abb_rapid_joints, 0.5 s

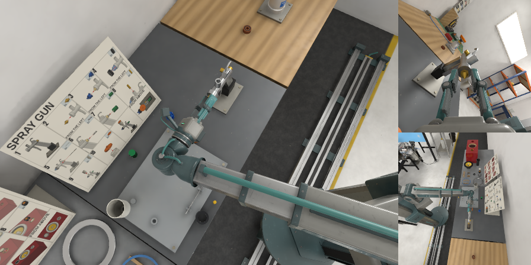R joints 37 75 101 110 -87 -101 -132, 402 -541 164, -74 -67 0, -36 40 85, 28. Torso joints 655. Base. Camera 518 -224 856, -8 -31 -95, -96 26 0
MoveAbsJ [36.7,74.9,101.2,110.4,-87.2,-100.6,-132.3], vmax, fine, tool0;
g_MoveTo 27.8;
Set_torso [655.0];
Set_base [0.0,0.0,0.0];

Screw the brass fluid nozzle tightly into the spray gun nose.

MoveAbsJ [36.7,74.9,101.2,110.4,-87.2,-100.6,-132.5], vmax, fine, tool0;
g_MoveTo 0.0;
Set_base [-0.1,-0.1,0.0];
